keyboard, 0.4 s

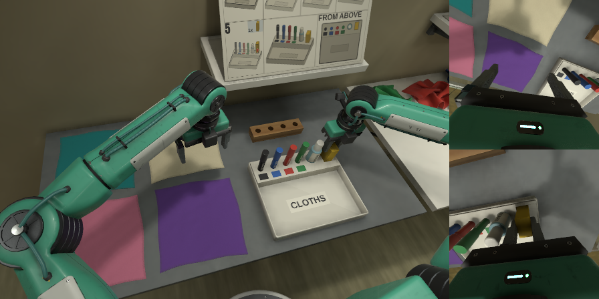R 399 706 512, 0 100 0, 97 0 26, 28. L -18 593 402, 0 100 0, 90 0 43, 110. Base. Camera 1601, 5 82 57, 100 -6 0

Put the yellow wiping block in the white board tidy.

R> r1 w1 z15
